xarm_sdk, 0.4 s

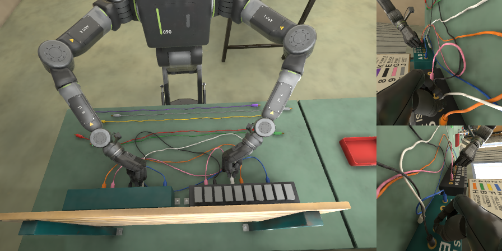R 646 -174 63, 72 2 -69, -1 100 1, 0, tips 15 41 123, 17 53 126, 6 44 68, -10 41 60, -21 40 54. L 629 187 58, 72 -4 -70, 4 100 -2, 0, tips 15 -37 125, 17 -54 126, 6 -44 74, -10 -40 66, -21 -39 59. Base. Camera 832 32 809, -50 -1 -87, 4 100 -3
right.set_servo_cartesian([645.8, -174.2, 62.6, 178.8, 46.2, 179.6])
right.set_gripper_position(0)
right.move_thumb(14.6, 41.3, 123.2)
right.move_index(17.2, 52.9, 125.9)
right.move_middle(6.5, 43.9, 68.3)
right.move_ring(-9.6, 41.0, 60.3)
right.move_little(-21.0, 40.4, 54.4)
left.set_servo_cartesian([629.1, 187.1, 58.3, -178.3, 45.9, 179.0])
left.set_gripper_position(0)
left.move_thumb(15.4, -37.3, 124.6)
left.move_index(16.5, -53.6, 126.2)
left.move_middle(5.8, -43.7, 74.1)
left.move_ring(-10.1, -40.1, 66.1)
left.move_little(-21.5, -38.8, 59.3)
base.move(0.0, 0.0, 0.0)

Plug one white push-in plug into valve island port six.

right.set_servo_cartesian([645.5, -174.2, 63.0, 178.8, 46.3, 179.6])
right.set_gripper_position(4)
right.move_thumb(14.9, 44.7, 122.0)
right.move_index(17.7, 49.3, 124.8)
right.move_middle(6.5, 43.9, 68.4)
right.move_ring(-9.8, 41.2, 60.3)
right.move_little(-20.6, 40.5, 54.3)
left.set_servo_cartesian([640.9, 187.9, 60.9, -178.3, 46.0, 179.1])
left.move_thumb(15.5, -45.0, 123.1)
left.move_index(17.8, -45.5, 123.8)
left.move_middle(5.8, -43.7, 74.2)
left.move_ring(-10.1, -40.1, 65.1)
left.move_little(-21.2, -38.8, 59.3)
base.move(0.1, 0.0, 0.0)
